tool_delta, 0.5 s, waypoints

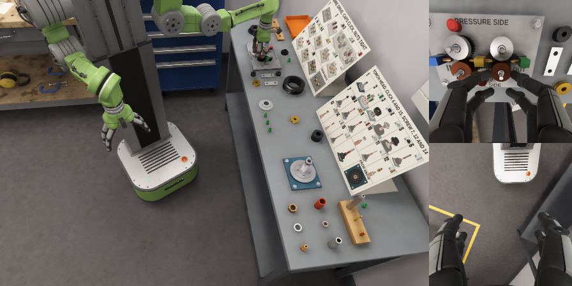R -293 796 553, 0 100 0, 83 0 55, 126, tips 18 -74 147, 18 74 147, -18 74 147, -18 -74 147. L 251 904 1160, -3 100 0, 12 0 -99, 31, tips 19 24 147, 18 -23 147, -18 -19 147, -18 18 147. Base. Camera 1761, 2 83 55, 100 -2 0

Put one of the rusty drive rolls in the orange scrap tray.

R500500500500500501500i500500500m500500500 L500500501500500500477t500494498i500511496m500509497r500489496 B500500500
